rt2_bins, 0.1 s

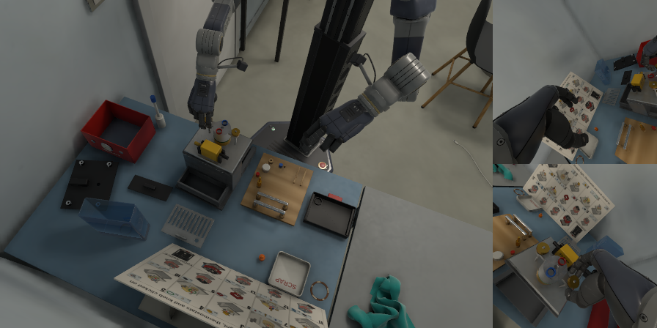R 495 -81 223, 0 0 -100, 86 51 0, 29, tips 15 25 124, 24 69 125, 6 69 125, -10 40 66, -21 40 59. L 457 271 414, 25 -9 -97, -91 33 -26, 64, tips 15 -7 125, 24 -86 126, 7 -86 126, -10 -41 66, -21 -39 59. Base. Camera 898 404 1068, -38 -30 -88, -67 74 4

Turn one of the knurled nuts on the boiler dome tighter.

0 128 128 128 128 128 128 190 128 131 128 128 124 128 128 124 128 128 128 128 128 128 128 128 128 128 128 128 128 84 128 128 128 128 128 128 128 128 128 128 128 128 128 128 128 128 128 128
